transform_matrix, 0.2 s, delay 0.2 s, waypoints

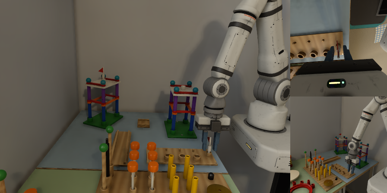R 339 159 36, -1 8 -100, -100 -2 1, 28. Camera 585 856 433, 0 -96 -29, -100 -1 4
matrix: 0.016 -1.000 -0.007 0.339 -0.996 -0.017 0.083 0.159 -0.083 0.006 -0.997 0.036; gripper: 0.028

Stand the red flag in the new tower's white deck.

matrix: 0.016 -1.000 -0.007 0.340 -0.996 -0.016 0.084 0.159 -0.084 0.006 -0.996 0.036
